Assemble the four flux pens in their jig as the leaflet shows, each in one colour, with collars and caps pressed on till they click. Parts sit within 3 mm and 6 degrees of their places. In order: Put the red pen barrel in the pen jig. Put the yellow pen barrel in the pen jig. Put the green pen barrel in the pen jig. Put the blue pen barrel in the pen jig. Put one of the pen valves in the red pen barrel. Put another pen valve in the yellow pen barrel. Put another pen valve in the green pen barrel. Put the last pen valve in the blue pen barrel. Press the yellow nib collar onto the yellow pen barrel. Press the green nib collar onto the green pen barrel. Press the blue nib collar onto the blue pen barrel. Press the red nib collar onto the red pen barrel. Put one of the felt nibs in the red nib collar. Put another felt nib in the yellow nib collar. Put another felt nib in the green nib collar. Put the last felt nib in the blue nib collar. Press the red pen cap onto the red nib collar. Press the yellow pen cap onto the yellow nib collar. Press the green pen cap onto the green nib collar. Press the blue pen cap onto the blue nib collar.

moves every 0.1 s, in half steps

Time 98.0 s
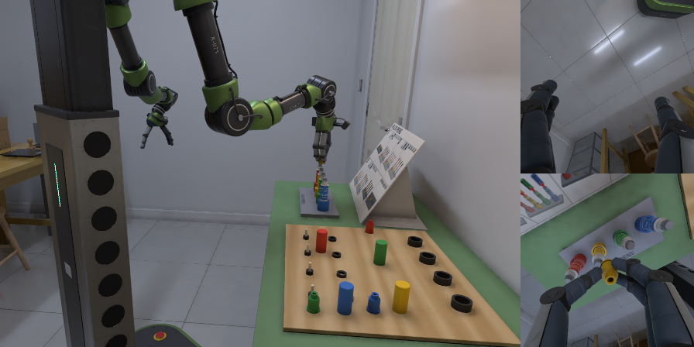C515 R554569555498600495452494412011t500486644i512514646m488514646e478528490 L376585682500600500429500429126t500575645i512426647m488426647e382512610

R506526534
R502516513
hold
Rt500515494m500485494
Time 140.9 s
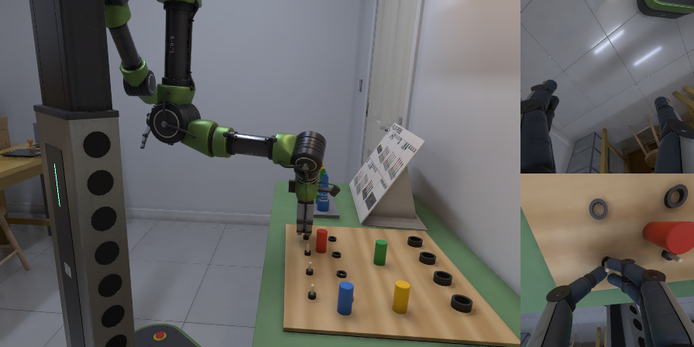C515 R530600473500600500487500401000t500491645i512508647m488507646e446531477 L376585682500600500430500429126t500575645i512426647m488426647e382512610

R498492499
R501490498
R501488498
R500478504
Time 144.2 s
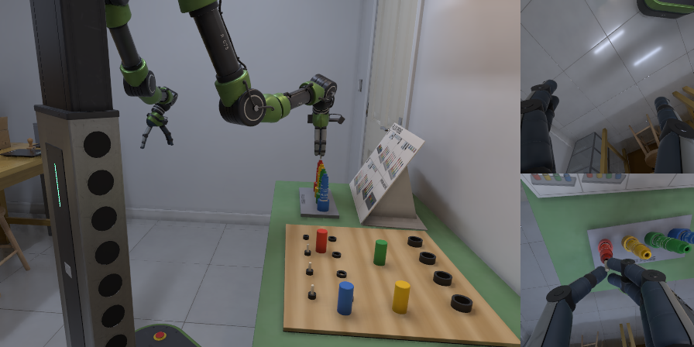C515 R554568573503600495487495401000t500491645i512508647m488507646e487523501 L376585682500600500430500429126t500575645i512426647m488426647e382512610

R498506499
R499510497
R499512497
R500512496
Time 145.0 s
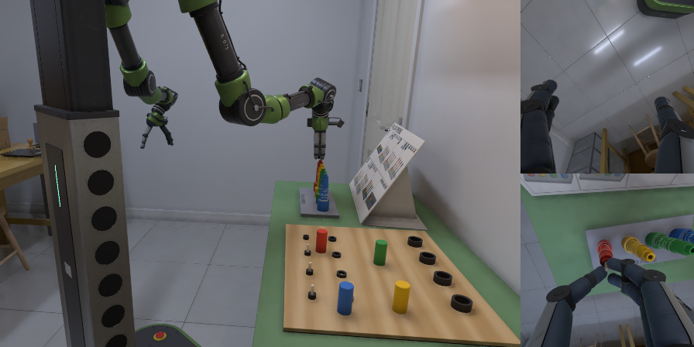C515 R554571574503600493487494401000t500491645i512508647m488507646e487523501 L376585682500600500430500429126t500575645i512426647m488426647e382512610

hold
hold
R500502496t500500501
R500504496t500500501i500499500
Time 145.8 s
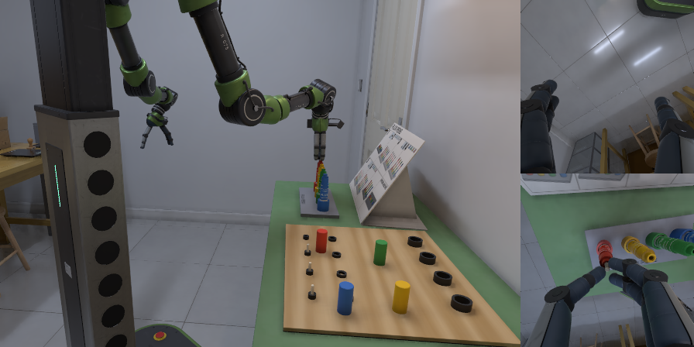C515 R554572573503600493487494401005t500489645i512511647m488510646e486523501 L376585682500600500430500429126t500575645i512426647m488426647e382512610

R500454493i500504500m500505501
R498430483500502500500t500497501
R489436447500504500500t500498500
R482460408502504501500
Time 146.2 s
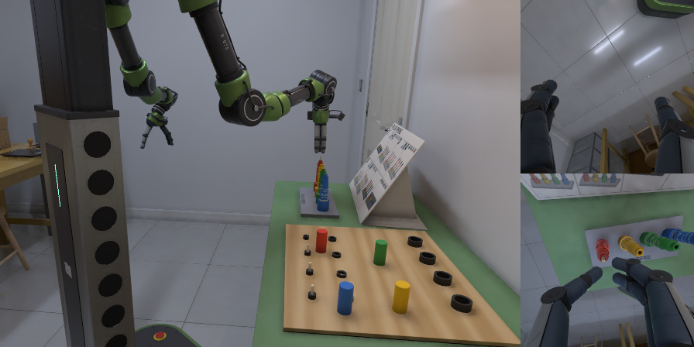C515 R554563571503600493487494401013t500485646i512515647m488514647e486523500 L376585682500600500430500429126t500575645i512426647m488426647e382512610

R474490378502506501500m500501500
R472508366502506501500
R471520363502508501500
R471526363
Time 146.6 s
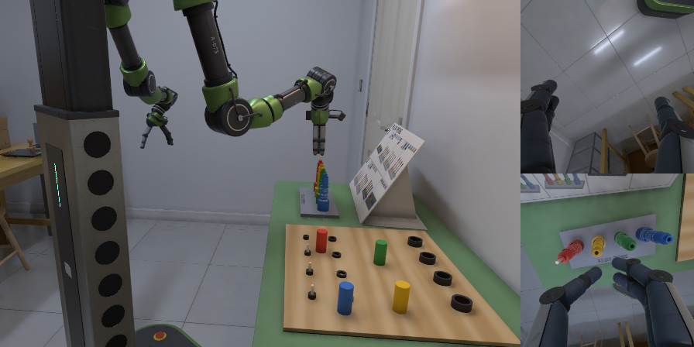C515 R549563551503600495483495402014t500484645i512515647m488515647e476529488 L376585682500600500430500429126t500575645i512426647m488426647e382512610

R471528363501506503500
R471528363501506503500
R471528363502508501500
R471528363502508501500
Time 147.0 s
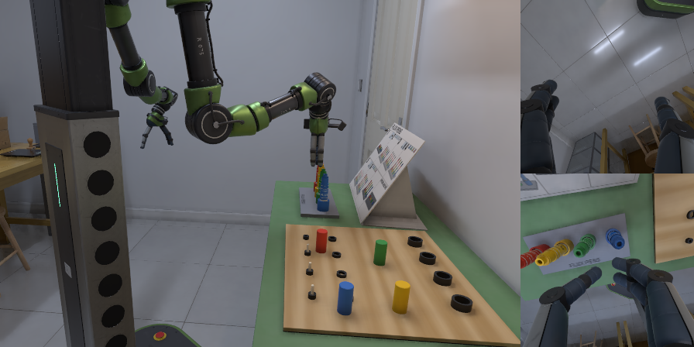C515 R545568529501600496480496402014t500484645i512515647m488515647e464531478 L376585682500600500430500429126t500575645i512426647m488426647e382512610

R471528363502508501500
R471528363500508500500
R469528363500506500500
R470528365500506500500
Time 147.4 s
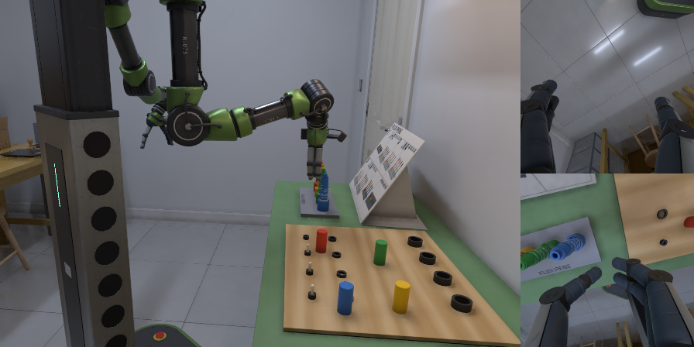C515 R540572507501600497475498403014t500484645i512515647m488515647e452532473 L376585682500600500430500429126t500575645i512426647m488426647e382512610

R470528365502506501500
R471528363502508501500
R471528363
R471528363499508502500
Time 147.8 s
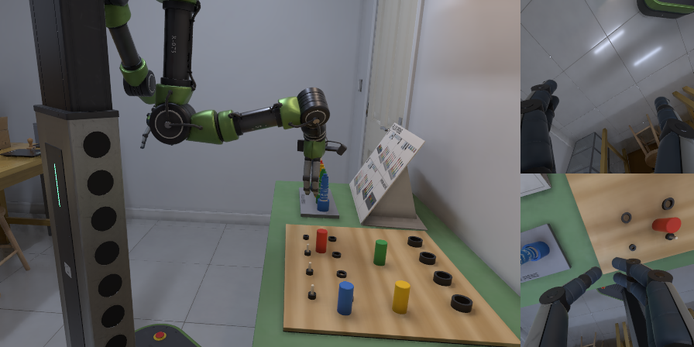C515 R536577485501600499472499404014t500484645i512515647m488515647e445531475 L376585682500600500430500429126t500575645i512426647m488426647e382512610

R471530363499508502500
R470530365501508503500
R473532371502506501500
R476534382
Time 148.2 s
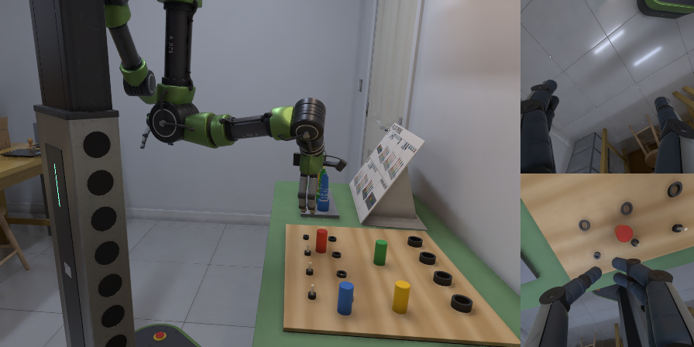C515 R531582463500600500468500405014t500484645i512515647m488515647e446531479 L376585682500600500430500429126t500575645i512426647m488426647e382512610

R482534408499504502500
R487528435
R493518464
R497510482
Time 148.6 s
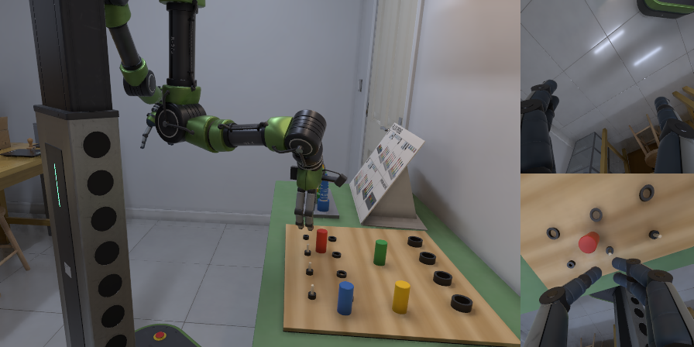C515 R529586451500600501466500406014t500484645i512515647m488515647e449531479 L376585682500600500430500429126t500575645i512426647m488426647e382512610

hold
hold
hold
R499518497t500502500i500498500m500498500
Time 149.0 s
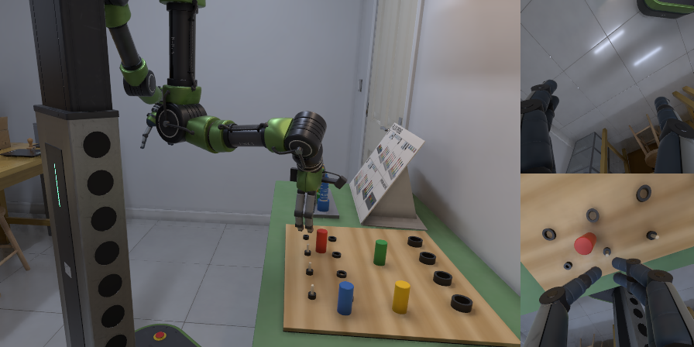C515 R528587450500600500466500406014t500484645i512515647m488515647e449531479 L376585682500600500430500429126t500575645i512426647m488426647e382512610

R499536497t500501500m500499500
R498556499t500502500m500498500
R498564499i500498500
R498558499t500499500i500499500m500499500
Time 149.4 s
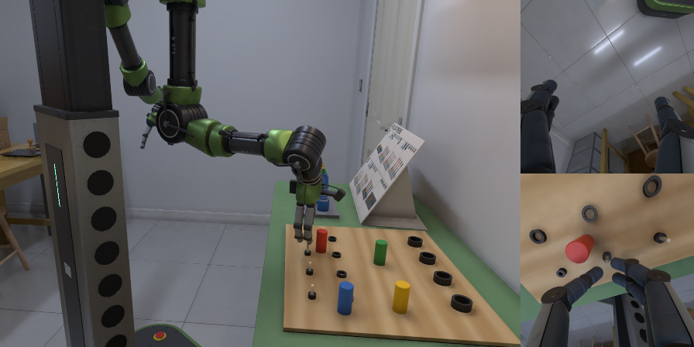C515 R528596451499600500466500406010t500486645i512513647m488513647e450531479 L376585682500600500430500429126t500575645i512426647m488426647e382512610

R499546497t500501500
hold
R499514497t500501500
hold
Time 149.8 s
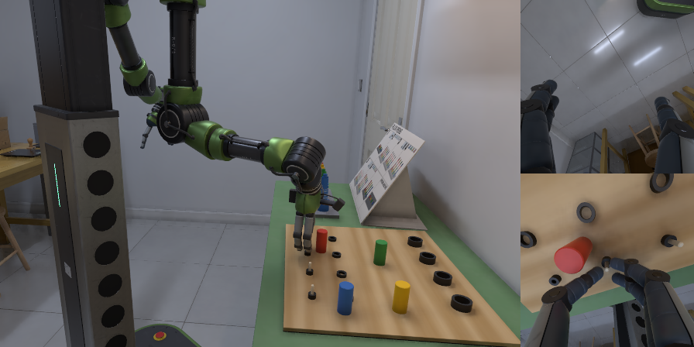C515 R528600450499600500466500406009t500486645i512512647m488513647e450531478 L376585682500600500430500429126t500575645i512426647m488426647e382512610

hold
hold
Rt500504500i500495500m500496500
Rm500495500
Rt500504500i500494500m500495500
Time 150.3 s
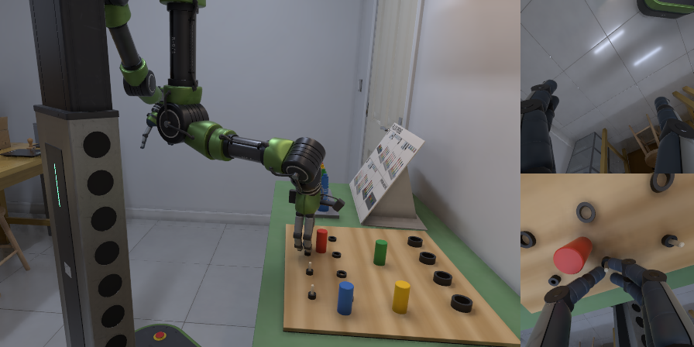C515 R528600450500600500466500406003t500489645i512509647m488510647e450531478 L376585682500600500430500429126t500575645i512426647m488426647e382512610

Rt500504500i500495500m500495500
Rt500505500i500498499m500495500
Rt500501499i500498498m500499499
Rt500500499
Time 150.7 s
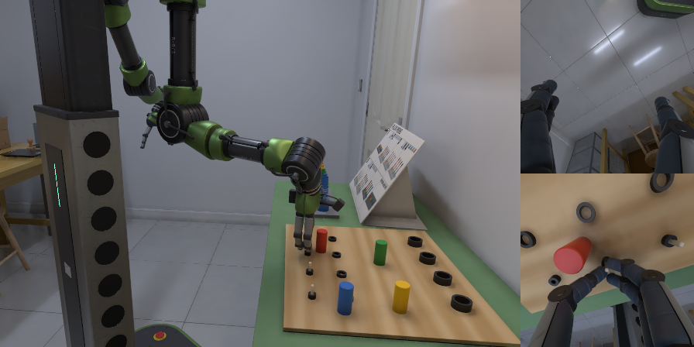C515 R528600450500600500466500406000t500491645i512508647m488506646e450531478 L376585682500600500430500429126t500575645i512426647m488426647e382512610

R501498498i500497499
R501494498
R501492498
R498490499
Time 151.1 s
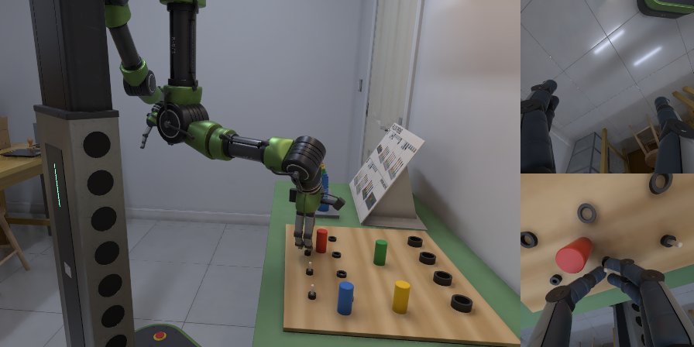C515 R528599450500600500466500406000t500490645i512507647m488507646e450531478 L376585682500600500430500429126t500575645i512426647m488426647e382512610

R498488499
R498486499
R499474509
R498460524
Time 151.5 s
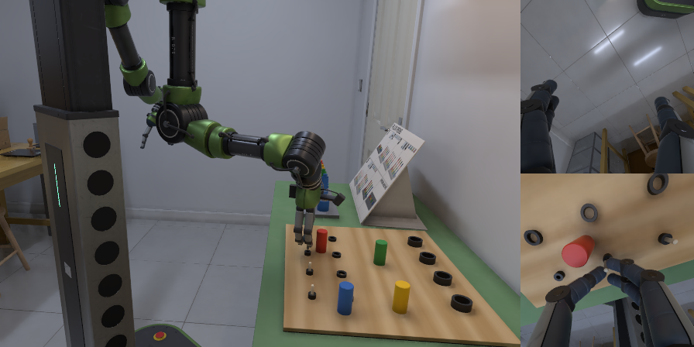C515 R528596451500600500466500406000t500490645i512507647m488507646e450531479 L376585682500600500430500429126t500575645i512426647m488426647e382512610

R496450558
R494446589498500499500
R496448614
R496452625
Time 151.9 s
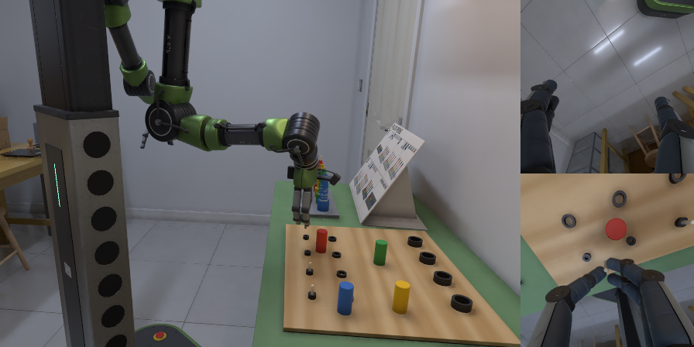C515 R528588466500600498466498406000t500490645i512507647m488507646e443531480 L376585682500600500430500429126t500575645i512426647m488426647e382512610

R498456631
R501460633501500498500
R506462633499500497500
R510462633
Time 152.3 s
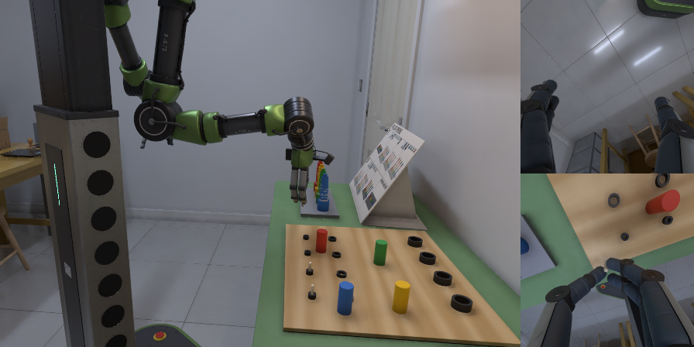C515 R528581487500600497466497406000t500490645i512507647m488507646e436530476 L376585682500600500429500429126t500575645i512426647m488426647e382512610

R515462634
R522460633500500500500
R527460632
R533460630
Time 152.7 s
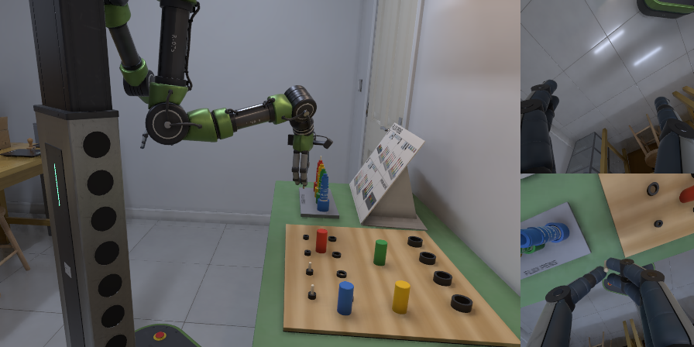C515 R532575509500600496466496406000t500490645i512507647m488507646e442531471 L376585682500600500429500429126t500575645i512426647m488426647e382512610

R538460629501500498500
R544460627
R549460626498500499500
R553462624
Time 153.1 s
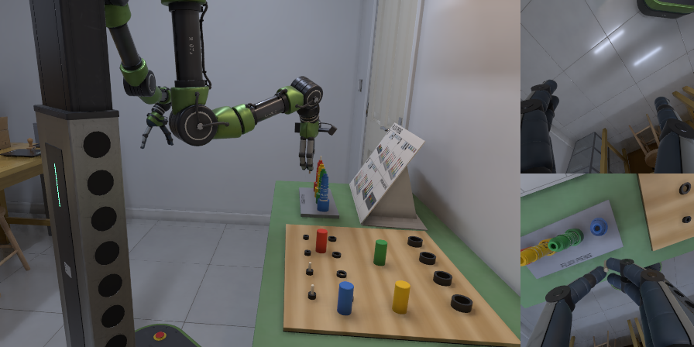C515 R539569530501600494466495406000t500490645i512507647m488507646e457532474 L376585682500600500429500429126t500575645i512426647m488426647e382512610

R556464623
R559470620
R557482612501500498500
R553494600
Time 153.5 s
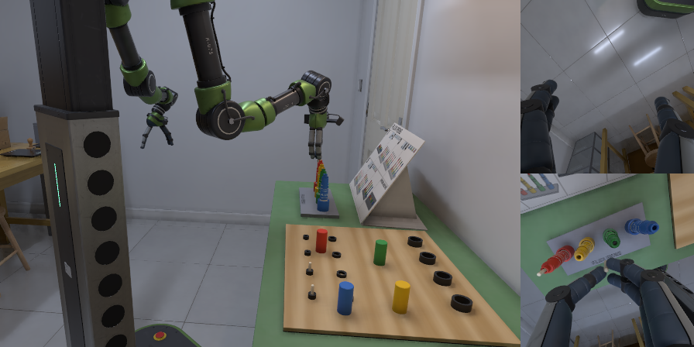C515 R548565550501600494466494406000t500490645i512507647m488507646e473530486 L376585682500600500430500429126t500575645i512426647m488426647e382512610

R539508572499500497500
R523518544
R512516519
hold
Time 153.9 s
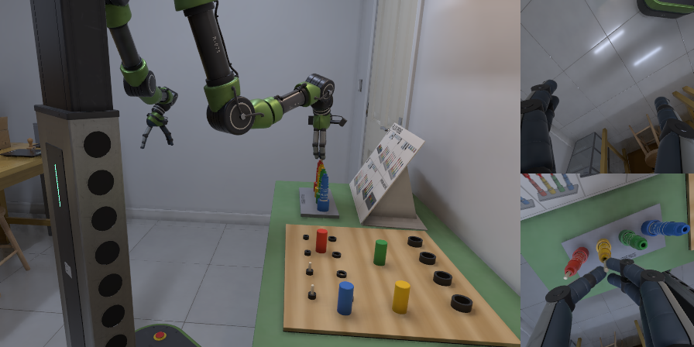C515 R552567557501600493466494406000t500490645i512507647m488507646e479527492 L376585682500600500430500429126t500575645i512426647m488426647e382512610

hold
hold
hold
R500502496503500502500
R499506495507500504500
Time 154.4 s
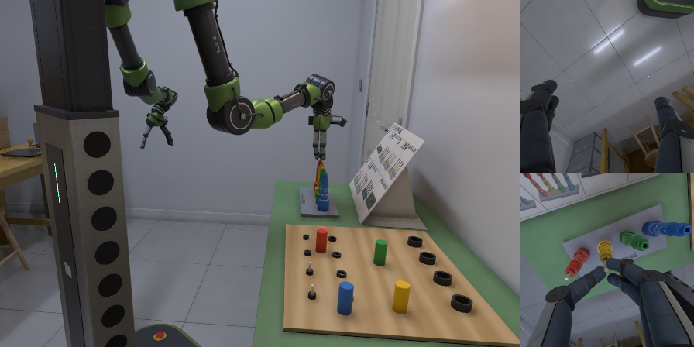C515 R553568558502600493466494406000t500490645i512507647m488507646e479527492 L376585682500600500430500429126t500575645i512426647m488426647e382512610

R500508493
R499510495
R500510496
R499512497
